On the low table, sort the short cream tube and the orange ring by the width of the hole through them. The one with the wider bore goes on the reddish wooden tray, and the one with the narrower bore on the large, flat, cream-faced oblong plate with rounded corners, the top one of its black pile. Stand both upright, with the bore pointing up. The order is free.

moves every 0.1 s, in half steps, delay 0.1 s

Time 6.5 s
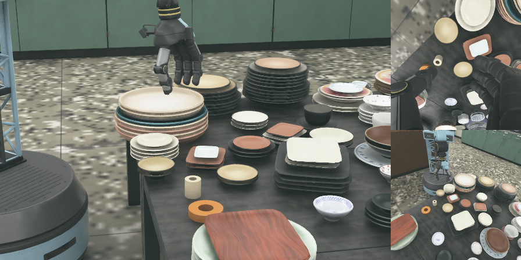C520 R492628679511599497551496586071t500450676i530544678m500544678r470544678e436454689

R529516396497498496500t500505500
R527520400t500507500i500497500m500498500r500498500
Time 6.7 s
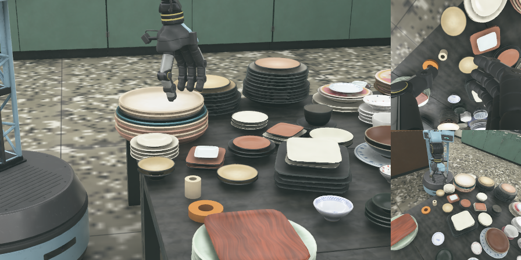C520 R495630668512599497551496586067t500451676i530543678m500542678r470542678e435457681

R523524413499500497500t500501500i500500501m500501500r500501500
R517526428t500502500i500499500m500499500r500499500
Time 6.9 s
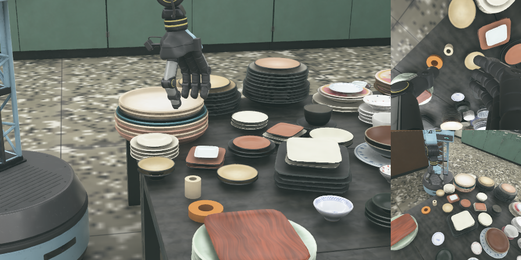C520 R498632658513599497550496586064t500455676i530542678m500542678r470542678e434461674

R512526453t500499500i500501500m500501500r500501500
R508522475t500501500
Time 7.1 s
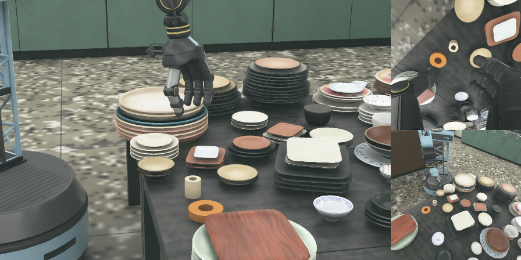C520 R500635651513599497550496586064t500455676i530542678m500542678r470542678e433465667

R503514490t500501500
Rt500501500
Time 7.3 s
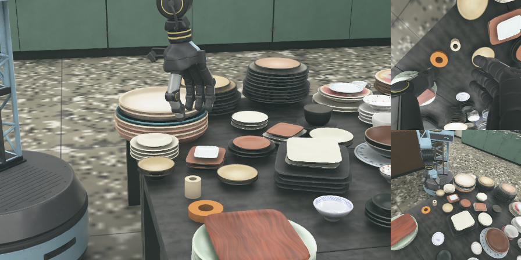C520 R500637649514599497550496586064t500455676i530542678m500542678r470542678e433468665

Rt500499500
R500500500t500499500
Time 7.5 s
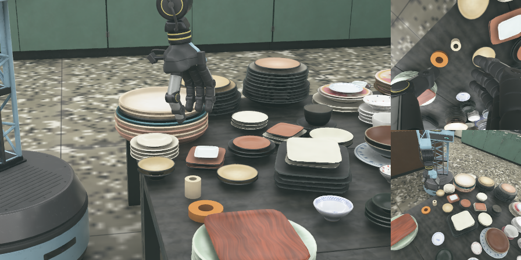C520 R500637649514599497550496586064t500455676i530543678m500542678r470542678e434469665

hold
R500504500
R500512500e505512507
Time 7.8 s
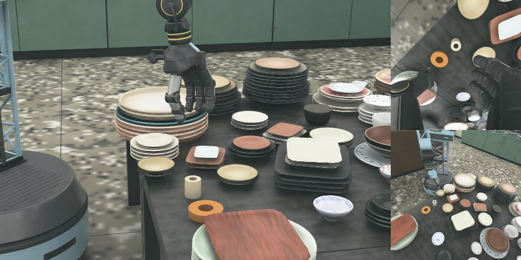C520 R500637649514599497550496586064t500455676i530543678m500542678r470542678e434469665

R500526500e503526508
R499540502e500540504
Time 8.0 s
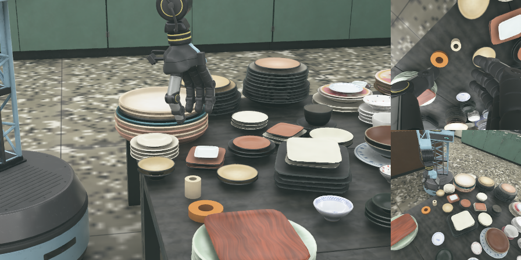C520 R500638648514599497551496586064t500454676i530543678m500542678r470542678e434470665

R499550502e502548501
R500556500e505552498
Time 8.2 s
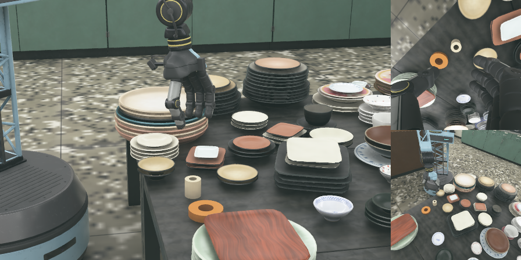C520 R500642649514599497550496586064t500454676i530543678m500542678r470542678e434474666

R500552500e504550500
R500548500e502546501
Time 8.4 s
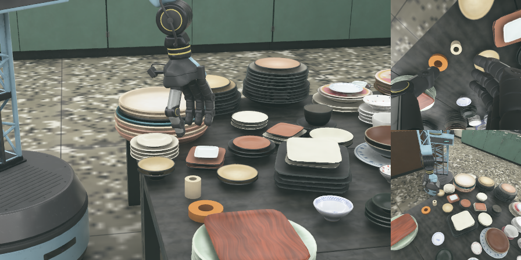C520 R500648649514599497550496586064t500454676i530543678m500542678r470542678e435479666

R500542500e500544500
R500540500e498542499
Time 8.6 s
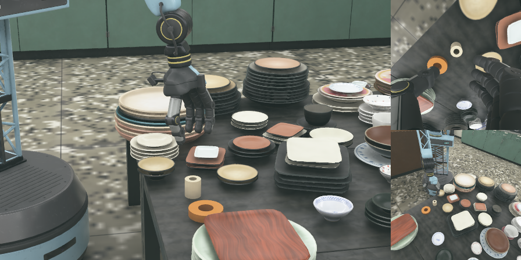C520 R500653649514599497550496586064t500454676i530543678m500542678r470542678e435484666

R501540498e498540499
R500540500e500542500
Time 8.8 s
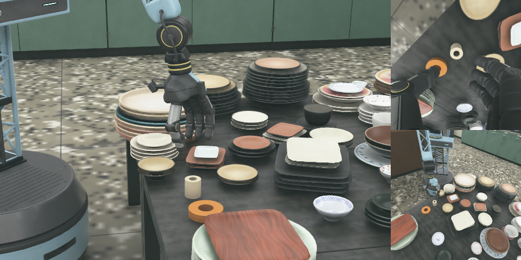C520 R500658649514599497551496586064t500454676i530543678m500542678r470542678e435489666

R500542500e500542500
R500542500e499542502
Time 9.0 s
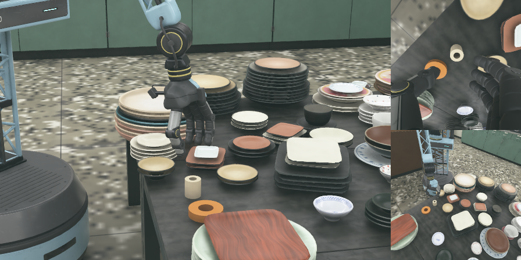C520 R500662649514599497550496586064t500454676i530543678m500542678r470542678e435493666

R500542500e499544502
R500544500e500546500
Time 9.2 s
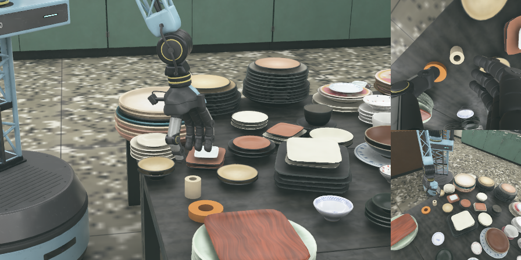C520 R500666649514599497550496586064t500454676i530543678m500542678r470542678e435497666

R500542500e498542499
R500532500e496534500
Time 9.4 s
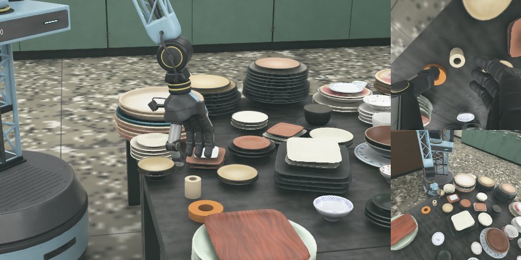C520 R500671649514599497550496586064t500454676i530543678m500542678r470542678e435502666

R500518500e495520502
Re497508501
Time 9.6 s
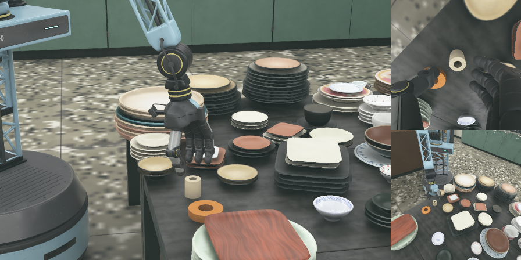C520 R500675649514599497551496586064t500454676i530543678m500542678r470542678e435506666

hold
hold
